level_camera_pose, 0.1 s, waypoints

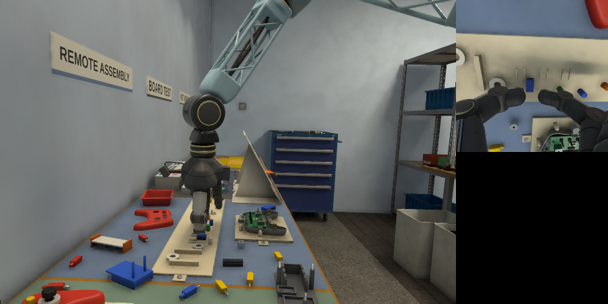R -56 265 706, 0 100 6, 5 -6 100, 17, tips 0 -21 158, 30 125 157, 0 19 160, -30 124 157. Camera 1103, 0 11 99, 100 -3 0
R486566427500600506505494600017t500500500i500500500m500500500r500500500

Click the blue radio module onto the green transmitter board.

R486571426500600506504494600016t500500499i500501500
